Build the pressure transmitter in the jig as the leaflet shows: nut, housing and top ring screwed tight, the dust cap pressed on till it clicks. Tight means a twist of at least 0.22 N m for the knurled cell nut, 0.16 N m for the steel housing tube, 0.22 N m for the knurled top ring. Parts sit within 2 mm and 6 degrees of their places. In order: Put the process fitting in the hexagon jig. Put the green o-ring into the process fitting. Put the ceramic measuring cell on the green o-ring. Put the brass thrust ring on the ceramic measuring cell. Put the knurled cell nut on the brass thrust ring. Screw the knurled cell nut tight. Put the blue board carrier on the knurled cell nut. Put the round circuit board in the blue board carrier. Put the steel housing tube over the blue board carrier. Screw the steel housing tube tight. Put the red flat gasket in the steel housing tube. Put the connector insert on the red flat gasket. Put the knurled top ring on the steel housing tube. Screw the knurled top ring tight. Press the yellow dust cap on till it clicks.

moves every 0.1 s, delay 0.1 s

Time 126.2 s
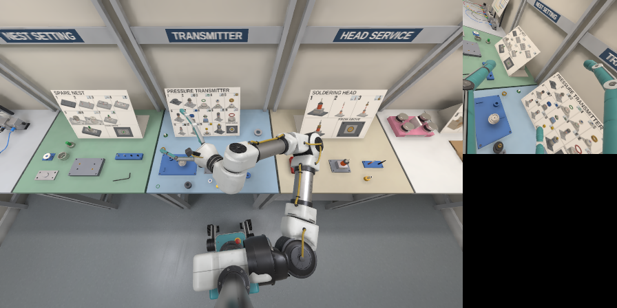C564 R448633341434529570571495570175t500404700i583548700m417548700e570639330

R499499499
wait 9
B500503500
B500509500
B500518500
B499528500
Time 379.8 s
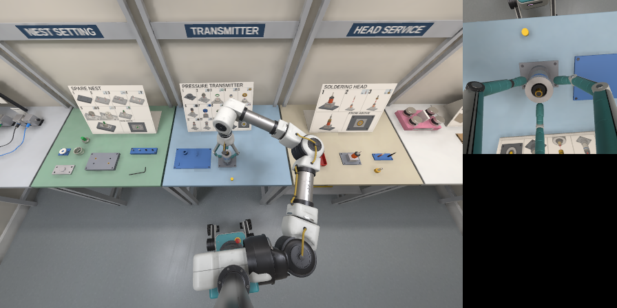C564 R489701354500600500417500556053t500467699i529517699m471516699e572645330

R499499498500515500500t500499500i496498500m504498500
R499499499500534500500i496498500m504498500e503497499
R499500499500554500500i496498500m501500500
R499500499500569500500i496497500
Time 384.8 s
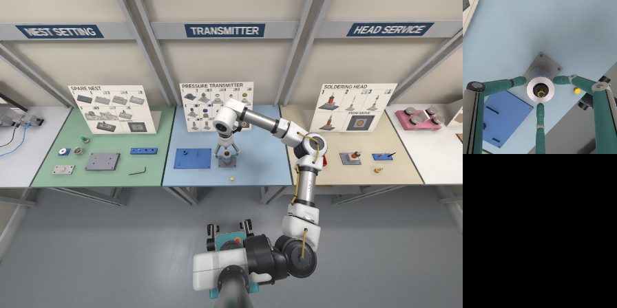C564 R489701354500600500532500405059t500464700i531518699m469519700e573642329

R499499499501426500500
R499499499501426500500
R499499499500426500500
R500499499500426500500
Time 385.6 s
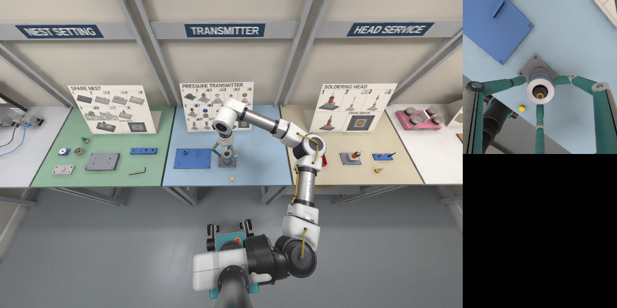C564 R489701354500600500591500542059t500464700i531518699m469518700e573644330

R499499498500425500500
R499499499500430500500
R499499499500449500500
hold
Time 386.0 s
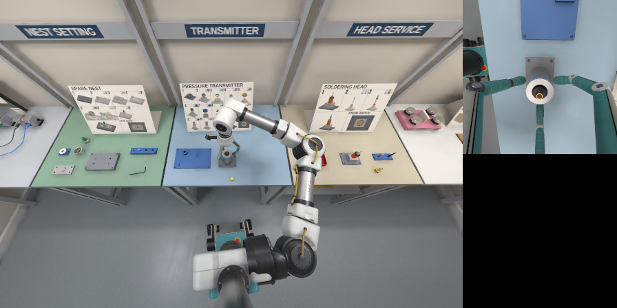C564 R489701354500600500532500595059t500464700i531518699m469518700e573644330

hold
hold
hold
hold
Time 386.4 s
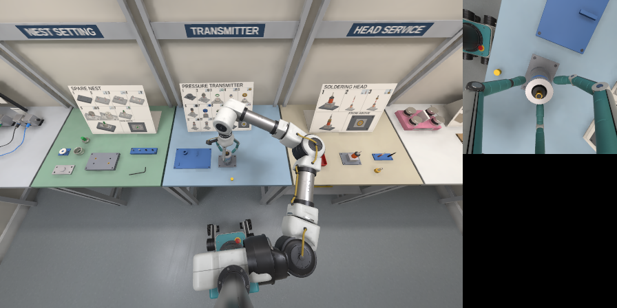C564 R489701354500600500516500599059t500464700i531518699m469518700e573644330

Rt500505500i496498501m504497500
R499499499500503499500
R499499499500507499500t500505500i496498500m504497500
R499499499500515499500t500505500i495497500m501500500
R499500499500532500500t500505500i495497500
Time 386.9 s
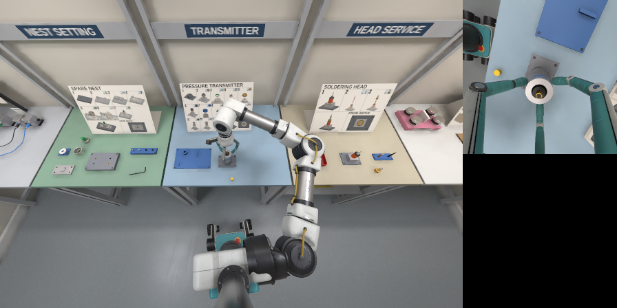C564 R489701354500600500521500598050t500469700i527515700m472516700e572644330

R499500499501549500500t500500499i499500500
R499500499501562500500t500505498i493497498m508494498e503497499
R500500499500568500500t500511497i487493496m515490496
R499499499500570500500t500515496i482490494m519487494
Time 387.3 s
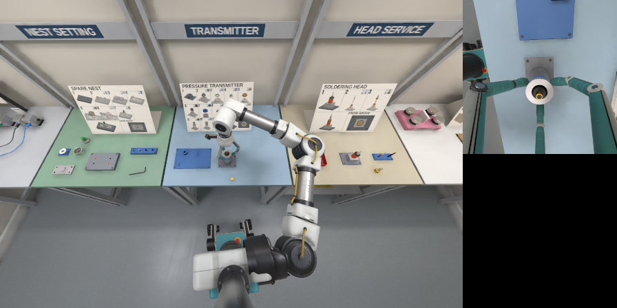C564 R489701354500600500568500573047t500470699i525514699m473517700e573643330

R499499499500570500500t500514497
R499499498501570500500m517487495
R499499498501570500500i482491495m517486495
R499499498501571500500
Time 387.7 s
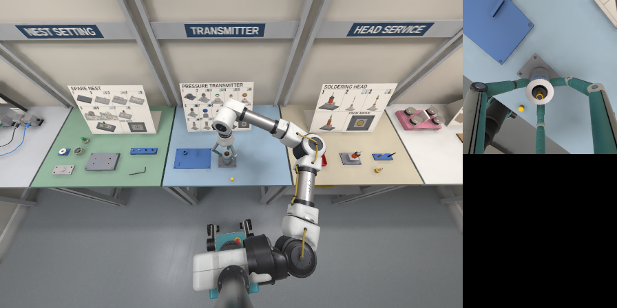C564 R489701354500600500600500503046t500472699i525514699m474517699e573643329

R499499499500571500500
R498499499500571500500e501496499
R498499499500568500500
R498499498500556500500
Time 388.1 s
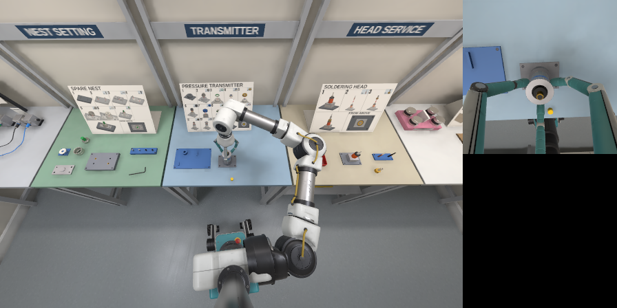C564 R489701354500600500572500431046t500472699i525514699m474517699e573642329

R498499498500542500500
R499499499500532500500i481492495m516486495
R498499499500527500500
R498499499500525500500
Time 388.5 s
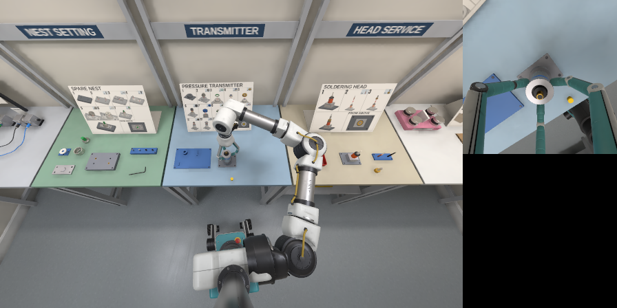C564 R489702354500600500531500405046t500471699i524514699m474517699e573641330

R498499499500525500500
R498499499500525500500
R498499499501525500500
R498499499501524500500
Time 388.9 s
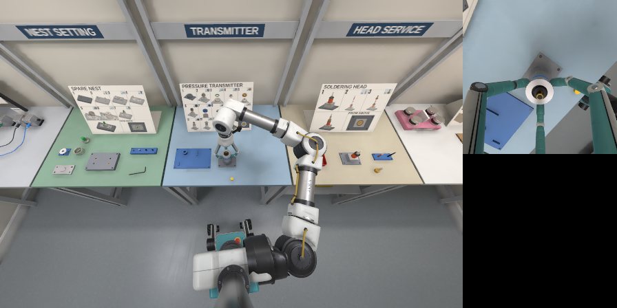C564 R489702354500600500506500400046t500471699i524514699m474516699e572641330

R499499499500524500500
R499499499500525500500m516485494
R499499499500525500500
R498499499500525500500
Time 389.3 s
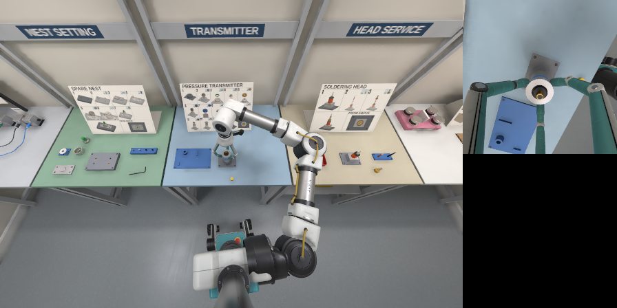C564 R489702354501600500479500402046t500471699i524514699m474517699e572641330

R498499499500525501500
R498499499501525501500i481493494
R499499499501525500500
R499499499500525500500i480494495m515484495
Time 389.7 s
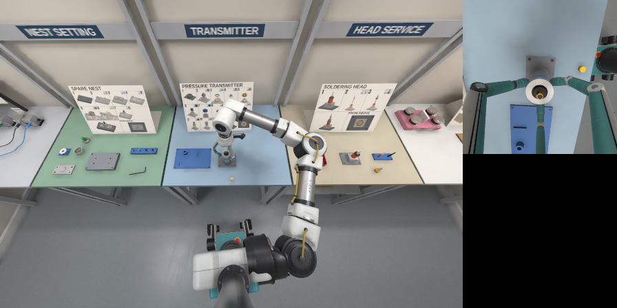C564 R489702354500600500449500414046t500471699i525513699m474517699e573641330

R498499500500525500500
R498499500500525500500e503497499
R499499499500524500500i479495494m514482494
R499499499500521500500
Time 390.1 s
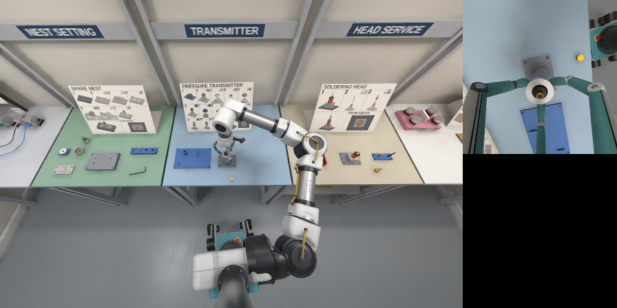C564 R489701354501600500428500431046t500471699i526513699m475517699e572640329

R499499499500517500500i478497494
R499499499501515500500
R499499499501514500500m512481494
R499499499500497500500
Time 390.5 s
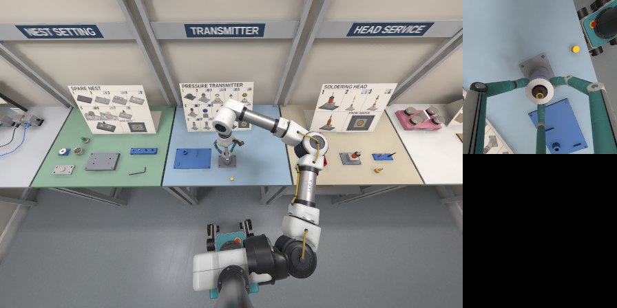C564 R489701354501600500416501445046t500471699i526512699m475518699e573639329

Ri478499495m512479495
hold
hold
hold
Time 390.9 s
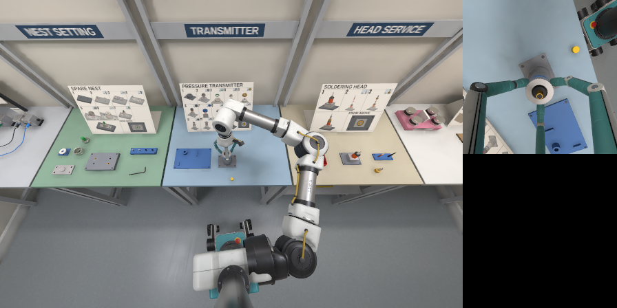C564 R489701354501600500419501441046t500471699i524513699m474516699e573639329

R499499499500506500500
R499499499500512500500
R498499499500512500500
hold
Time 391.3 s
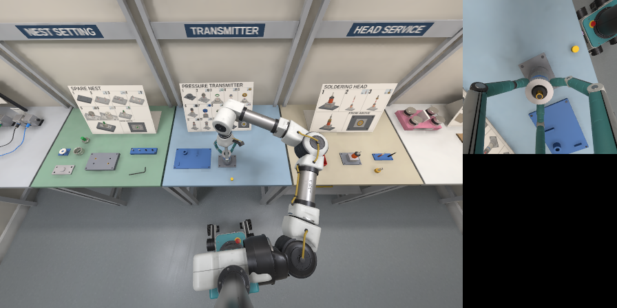C564 R489701354501600500416500446046t500471699i524513699m474517699e573639329

hold
Rt500513497i478498494m516487494
hold
hold
R499499499500505500500m517488494
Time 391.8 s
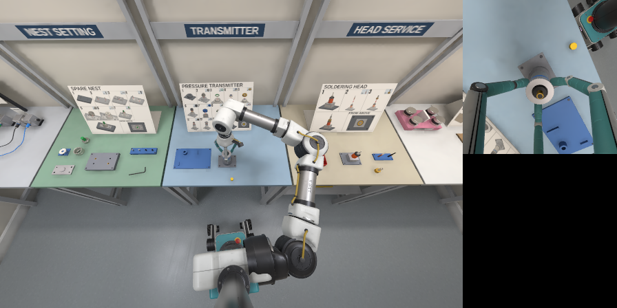C564 R489701354501600499413500450046t500471699i525514699m472512699e573639329

R499499499500509500500
R498499498500509500500
R498499498
hold
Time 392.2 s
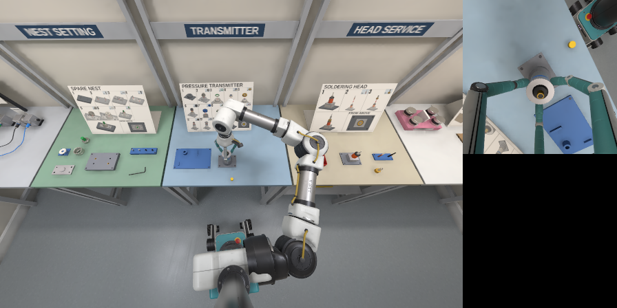C564 R489701354501600499410500456046t500472699i526513699m473514699e573639329

hold
hold
Rt500506499i488499498m508493498
Rt500499500i499500500m500500501
Ri501501500m499500500
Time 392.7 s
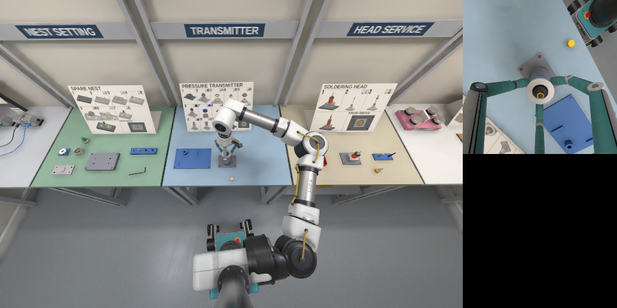C564 R489701354501600499410500457047t500470699i527512699m473515699e572639329

Rt500499500i501502500m498500500
Rt500499500i501502500m498501500
Rt500499500i501502500m498501500
Rt500499500i501501500
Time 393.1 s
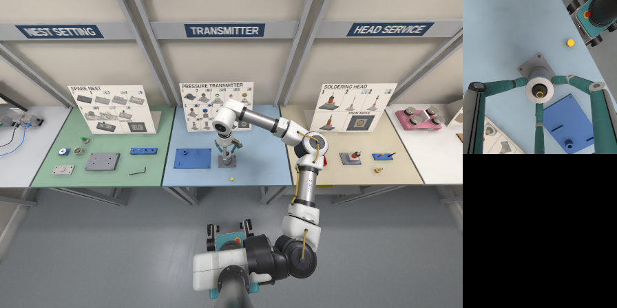C564 R489701354501600499409500457053t500467699i529514700m471516700e573639329

hold
hold
hold
R499492499t500501499
R499481499
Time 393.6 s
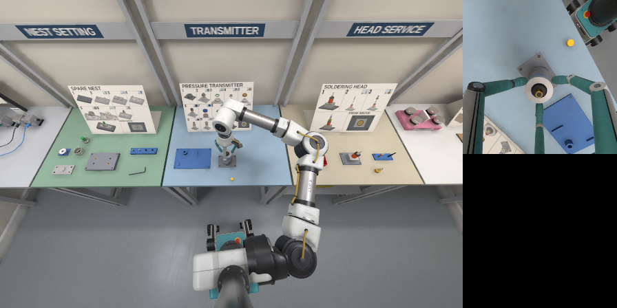C564 R489701354501600499409500458054t500467699i530515700m470516699e573639329

R500471497501500500500
R501468493503500501500
R504477482506500503500t500499501i500501500
R508493467511500505500i500502500m500501500
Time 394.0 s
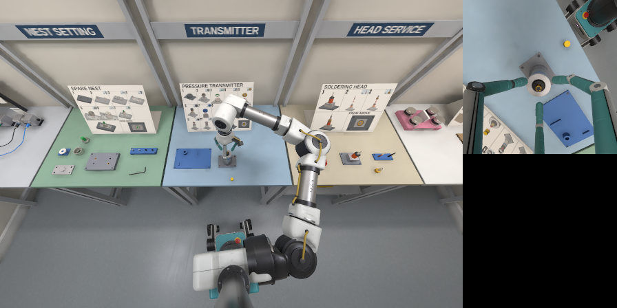C564 R490692352499600502409500458054t500467699i530515700m470516699e574635328

R511513453512500506500t500499501
R513532443510500506500
R512546443502500503500
R510554450492500497500e510527499
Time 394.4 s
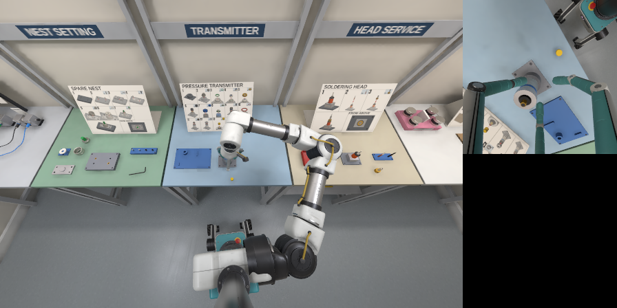C564 R492698340494599514409500458055t500466699i530517700m471517699e583636325

R507552462487500494500e500525503
R504544474488500494500
R502530484492500496500
R501516490
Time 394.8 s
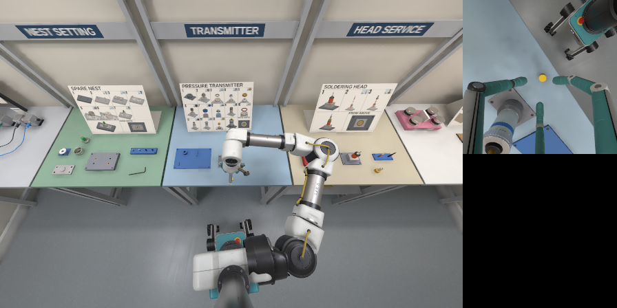C564 R495715326499600502409500458055t500466700i530517700m471517699e584645325

hold
hold
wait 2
R499501499t500503500i497499500m502499500
R499503499t500508500i493496500m507496500
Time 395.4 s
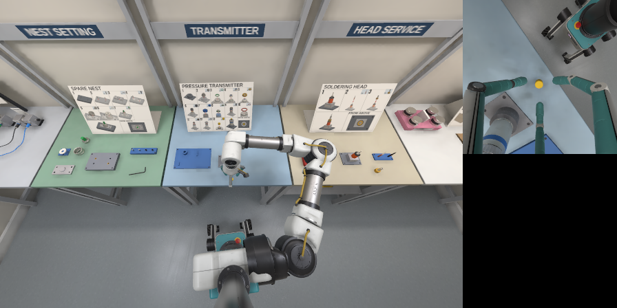C564 R496717325500600500409500458055t500466700i530517700m471517699e584646326

R500505499t500512500i489494500m510494500
R500505499t500506500i495497500m505497500
R500505499t500505499i494496499m506497499
R500505499t500502500i498499500m502499500
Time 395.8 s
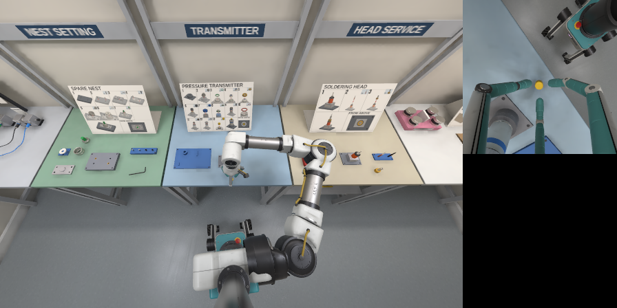C564 R496719325500600500409500458034t500477699i520512699m479512699e584647326

R499505499i497498499m503498499
R499505499t500507498i491495497m508495497
R499505499t500501500i499499500m501499500
R499505499t500505499i494497499m506497499
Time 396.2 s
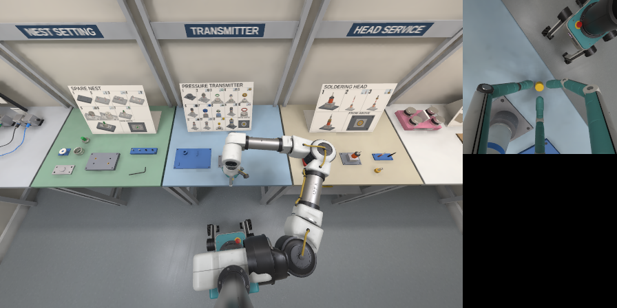C564 R496721325500600500409500458020t500483698i513507697m486508697e584648326

R500505499t500497501i504503502m497502502
R500505499t500498501
hold
R499502499
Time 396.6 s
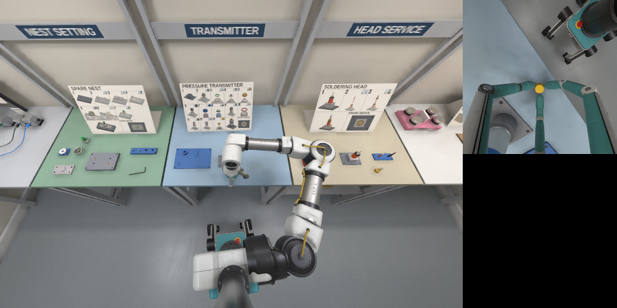C564 R496723325500600500409500458025t500481699i516510699m484509699e584649326

hold
hold
hold
Rt500503500i498499500m502499500
Rt500505500i496497500m504498500
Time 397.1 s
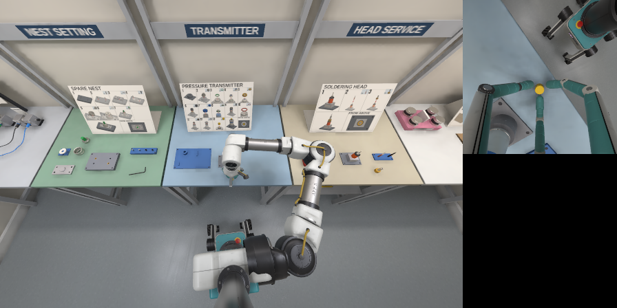C564 R496723325500600500409500458025t500481700i517510699m484509699e584650326

Rt500505500
Rt500505500i496498500m504498500
Rt500505500i496498500m504498500
Rt500505500i496498500m504498500
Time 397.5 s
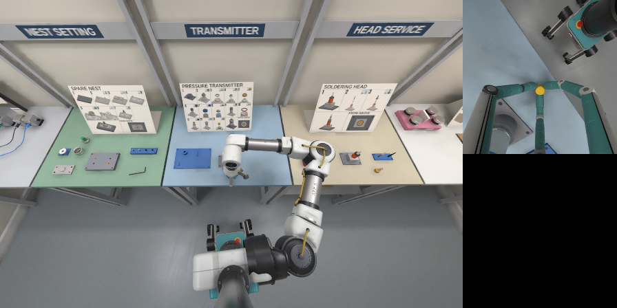C564 R496723325500600500409500458015t500487700i512507700m488507700e584650326

Rt500504498i496497498m504497498
Rt500511495i486492494m514491494
Rt500518492i477486489m523486489
Rt500520492i475485488m525485488
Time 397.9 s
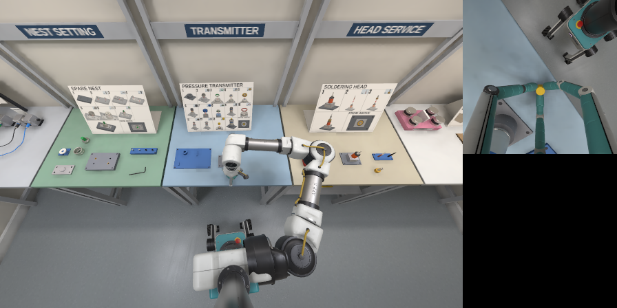C564 R496723325500600500409500458011t500489698i511507699m489507699e584650326

R499497499t500518493i475485488m525485488
R499487500
R498474503
R496458513
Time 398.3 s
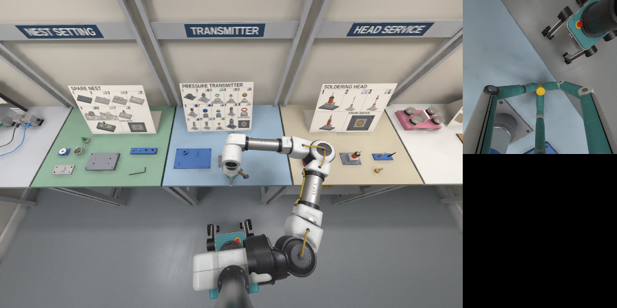C564 R496721325500600500409500458011t500490698i511507699m489507699e584649326

R493445523
R490438536
R488438544
R486445551
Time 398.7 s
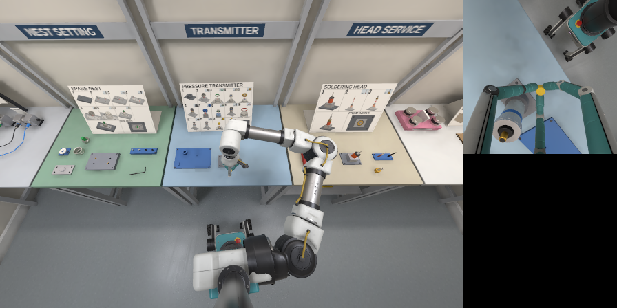C564 R493702336500600500409500458011t500490698i511507699m489507699e581640327

R486455552
R488472545
R491488535
R495497521
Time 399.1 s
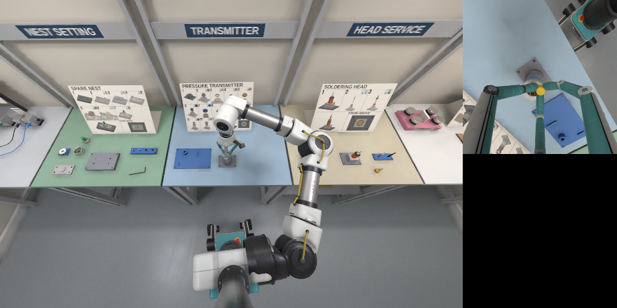C564 R490691351500600499409499458011t500490698i511507699m489507699e574635328

R497500510
hold
hold
hold
Rt500517494i474486488m525485488
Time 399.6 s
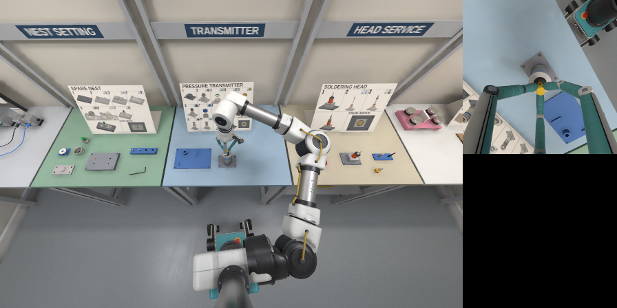C564 R489691354500600500409500458011t500490698i511507699m489507699e573635329

R501500498
R502501498
R501503498
R500504498
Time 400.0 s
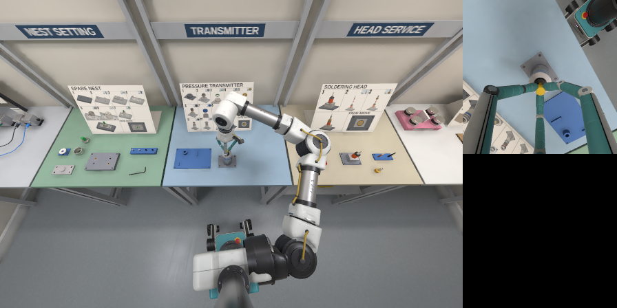C564 R490692354500600500409500458011t500490698i510507699m489506699e573635328

R499505499m526486488
R499506499
R499506499
R499506499
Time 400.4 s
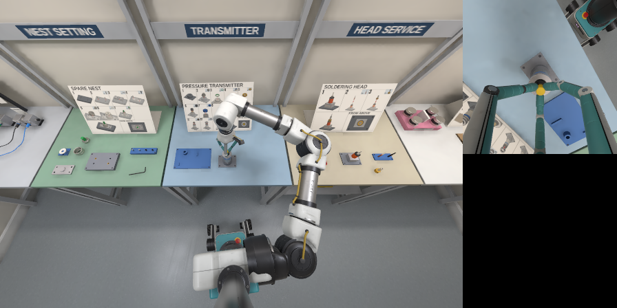C564 R490694354500600500409500458011t500490698i510507699m489507699e574636328

R499505499
R499504499
hold
R499501499
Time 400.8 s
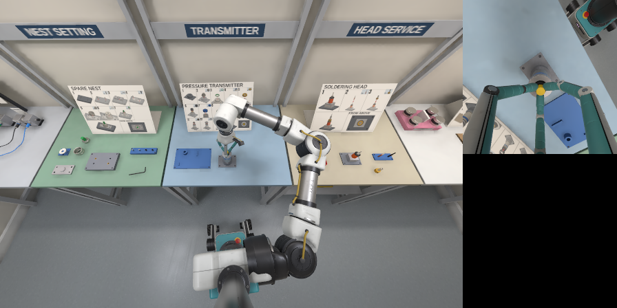C564 R490696354500600500409500458011t500490698i510507699m489507699e574637329

hold
hold
R499499499
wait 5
R499501499
R499502499
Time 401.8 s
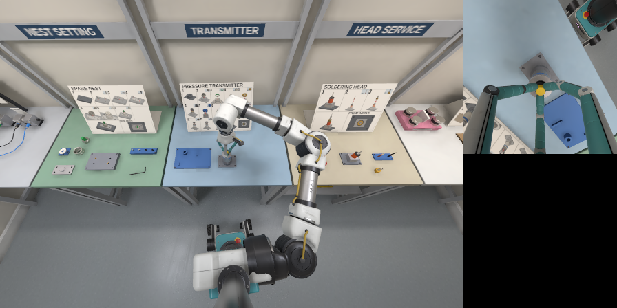C564 R490696354500600500409500458011t500490698i510507699m489507699e574637329

R499503499t500516494i475485487m526486487
R499504499
R499505499
R499505499500500500500
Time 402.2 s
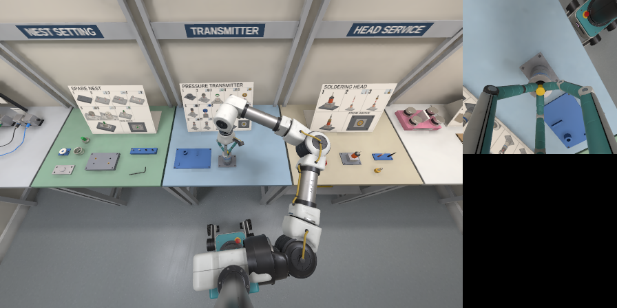C564 R490696354500600500409500458010t500489698i511506698m490507698e574637329

R500505499
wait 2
R500502499t500513496i480490492m519490492
R500501499t500504499i493496498m507496498
R499500499t500499500i501500500m499500500
R499498499t500499500i501500500m499500500
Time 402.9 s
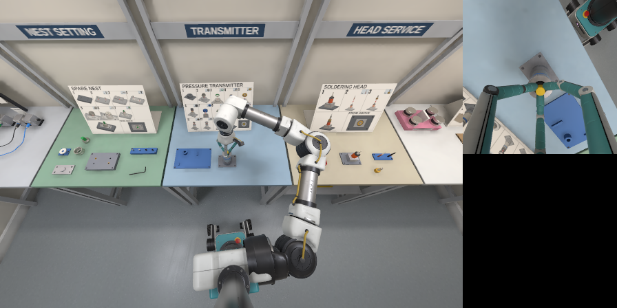C564 R490696354499600500409499458012t500489699i511507699m489507699e574638329

R499491499t500498500i501501500m499501500
R500481498t500498500i501501500m499501500
R501467496502500501500t500494500i505503500m495503500
R502456493504500502500t500488500i510506500m490505500
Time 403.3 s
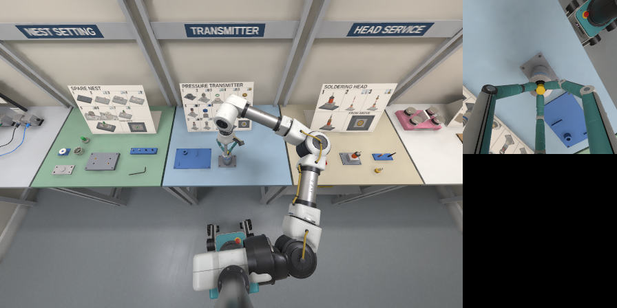C564 R490694354499600500409499458017t500486699i513508699m487508699e574636328

R503450490509500504500t500483501i514508501m486507501
R505450486514500507500t500484501i513508501m486507501
R506453484518500508500
R507457482520500509500i504502500
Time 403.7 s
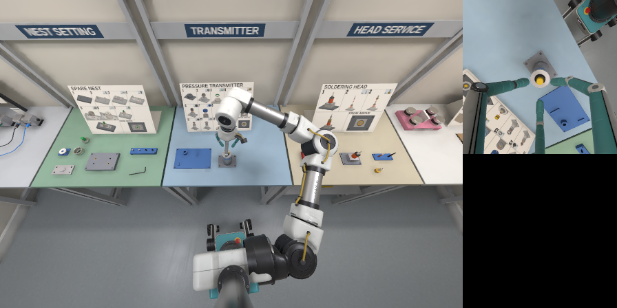C564 R491678352494599511409499458054t500466700i529517700m471517700e580628324

R507461482520500510500
R507462481520500510500t500499500
R508461481520500510500
R508461480520500509500
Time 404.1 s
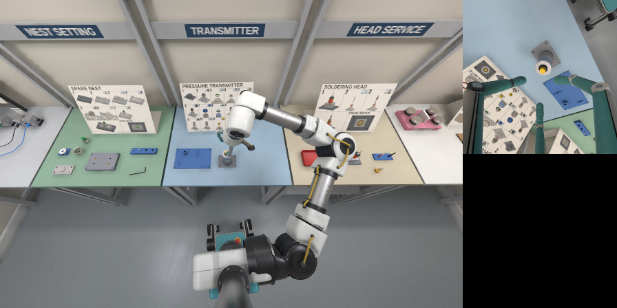C564 R493665348483593533409499458059t500464700i531518700m469518700e590623318

R507465482517500507500
R505471485512500506500
R502481490507500503500
hold
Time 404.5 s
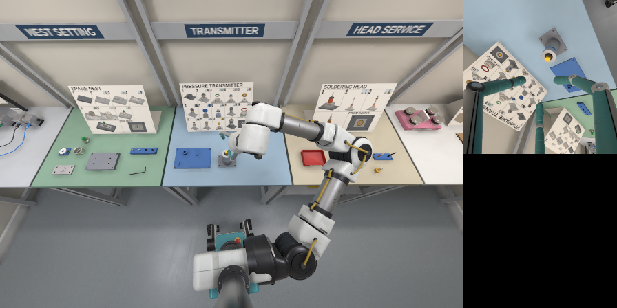C564 R495653344476583550409499458059t500464700i531518700m469518700e595619314

hold
hold
hold
hold
